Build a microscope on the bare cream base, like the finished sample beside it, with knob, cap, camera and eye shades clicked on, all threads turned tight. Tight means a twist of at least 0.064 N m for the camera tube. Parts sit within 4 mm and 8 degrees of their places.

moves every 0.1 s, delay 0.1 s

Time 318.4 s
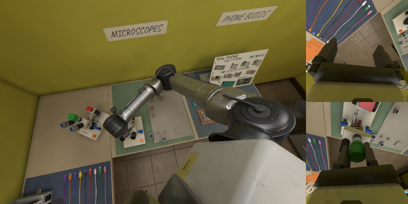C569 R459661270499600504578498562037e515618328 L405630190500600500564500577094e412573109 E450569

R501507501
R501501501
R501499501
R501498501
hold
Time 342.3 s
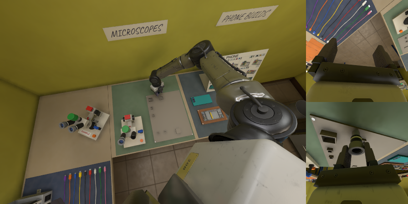C569 R509708349517597480576500565036e556603348 L405630190500600500564500577094e412573109 E450569

hold
R500503499
R500505499
R500507499
R500508499
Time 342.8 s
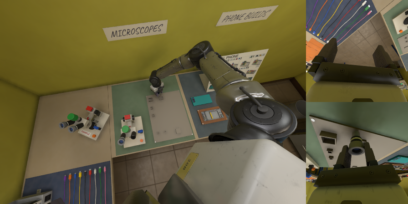C569 R508708349517596480576500564036e556604348 L405630190500600500564500577094e412573109 E450569

R501511499
R501513498
R502514497
hold
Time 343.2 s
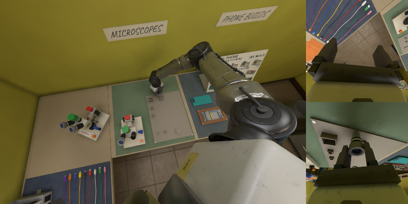C569 R508709349517597480577500564036e555605347 L405630190500600500564500577094e412573109 E450569

hold
hold
R501505497
R501500497
R501496497
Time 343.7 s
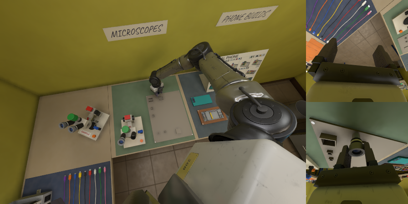C569 R508709349517597480576500565036e555605347 L405630190500600500564500577094e412573109 E450569

R501492499
R500493500
hold
hold
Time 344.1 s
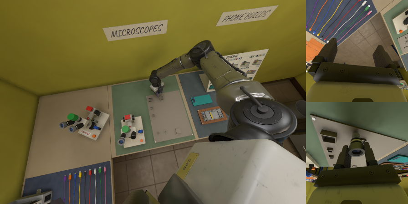C569 R508707349517596480576500565036e556603348 L405630190500600500564500577094e412573109 E450569

hold
R501482501501499500500e506486505
R500463499502498499500e510472510
R497450493504497499500e513467511
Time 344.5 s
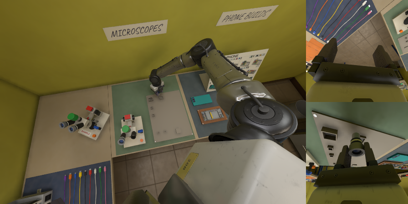C569 R509702349517597481576500565036e557602349 L405630190500600500564500577094e412573110 E450569

R493450480505495498500
R487457465506494498500
R483467454507493497500
R481474448508493497500
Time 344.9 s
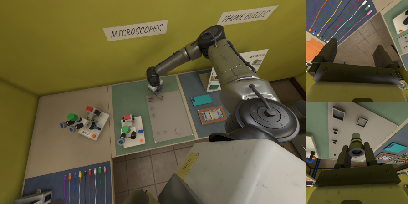C569 R504681335521597492570491571036e559589353 L405630190500600500564500577094e412573109 E450569

R480478446508492498500
R479479446508492498500e459500497
R479479446509492498500e452501494
R479479447509492499500e448503490
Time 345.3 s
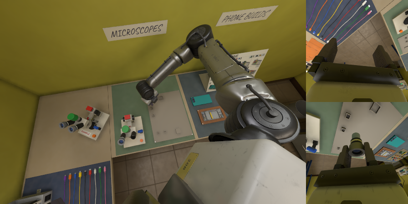C569 R495672313524597508560479577036e543589351 L405630190500600500564500577094e412573109 E450569

R480479446509492499500e444503486
R480478446509492499500
R479478446509492500500
R479479447509492500500
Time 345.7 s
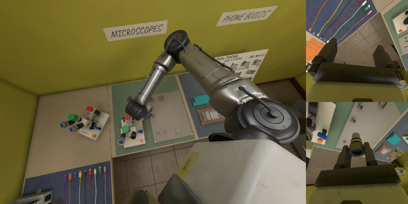C569 R486663290522594524551468580036e518591343 L405630190500600500564500577094e412573109 E450569

R480479447508492500500e439502462
R479479446508493500500e437493456
R479479446507494500500e437481449
R479484448506494501500e441473444
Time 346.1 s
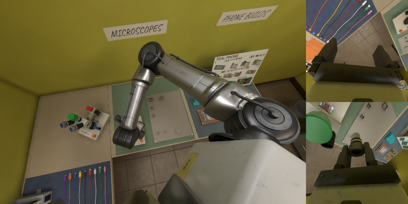C569 R478654267519591537542458580036e491588324 L405630190500600500564500577094e412573109 E450569

R481491454505495501500e454481447
R487505469504497500500
R492515485502498500500
R497514497
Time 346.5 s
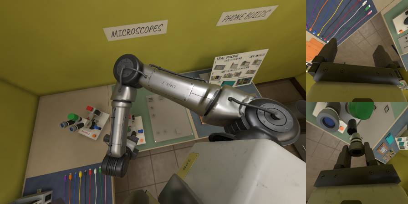C569 R472654253516588544538453580036e478585308 L405630190500600500564500577094e412573110 E450569

hold
R500500500
hold
hold
R500500500501500500500
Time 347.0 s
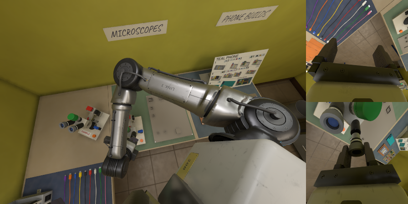C569 R471656253516589544538454580036e478586308 L405630190500600500564500577094e412573109 E450569

R499501501
R499503502
R499504503501500500500
R499504503
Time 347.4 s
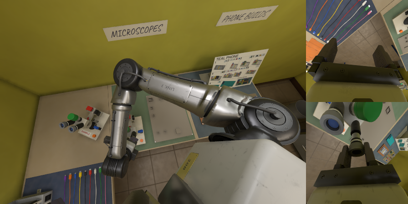C569 R471657253516588545538453579036e478587307 L405630190500600500564500577094e412573109 E450569

R499504503
R500504503
R500503502
hold
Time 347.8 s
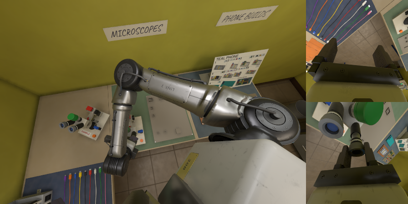C569 R471659254516588545538452579036e479587308 L405630190500600500564500577094e412573109 E450569

hold
hold
R500503502
R500506504
R499508505
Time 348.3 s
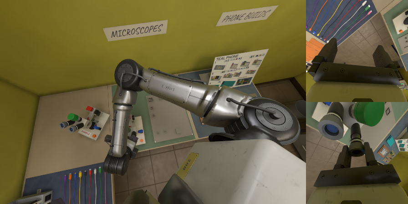C569 R471660255516588545538452579036e479588308 L405630190500600500564500577094e412573109 E450569

R499507505
R499506504
R500505503
hold
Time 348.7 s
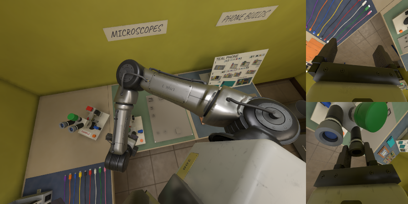C569 R470662257516588545538452579036e480589309 L405630190500600500564500577094e412573109 E450569

hold
R500501502500500500500
hold
R500501502500500500513
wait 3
